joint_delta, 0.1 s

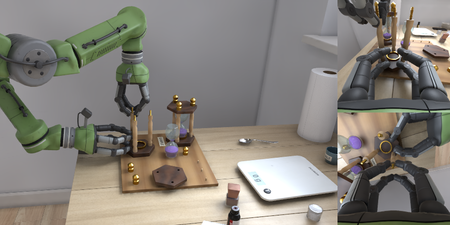R joints -41 15 41 49 131 132 7, 461 135 125, 0 0 -100, -97 25 0, 6, tips 18 -12 146, 18 10 146, -18 5 145, -18 -5 145. L joints -51 -29 15 81 68 66 4, 437 85 49, 98 11 -16, 11 -99 1, 13, tips 18 15 146, 18 -15 146, -18 -16 147, -18 14 147. Torso joints 725. Base. Camera 414 -733 506, 16 90 -41, 99 -16 4

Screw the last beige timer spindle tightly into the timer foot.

R505516475512495506621494t500522488i500469481m500472482r500529481 L504501496493507494506501i500499501m500500500r500499500 B500500500
